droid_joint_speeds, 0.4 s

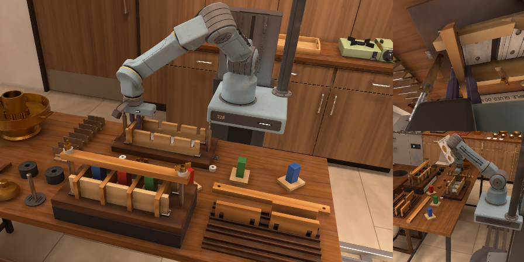R joints 4 55 -55 108 43 60 74, 437 -324 86, 0 0 -100, 0 100 0, 11. Torso joints 589. Base. Camera 1417 124 704, -84 -19 -51, -24 97 5

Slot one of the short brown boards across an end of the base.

[0.01, 0.08, 0.02, 0.01, 0.11, -0.02, -0.06, 1.00, 0.001, 0.000, 0.000, 0.000]
